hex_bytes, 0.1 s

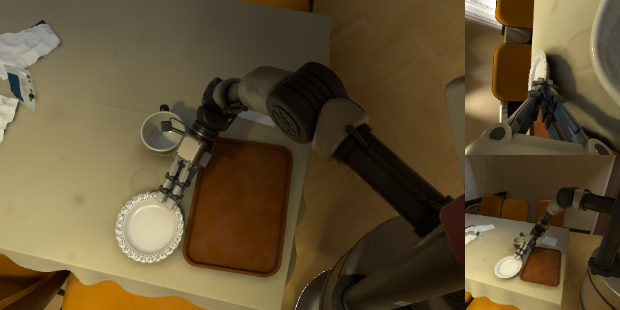R -168 1006 324, -50 47 -73, 26 89 39, 4. Camera 1813, -2 92 39, 100 2 0

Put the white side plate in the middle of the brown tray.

8077B37DD81B8037FCFFF
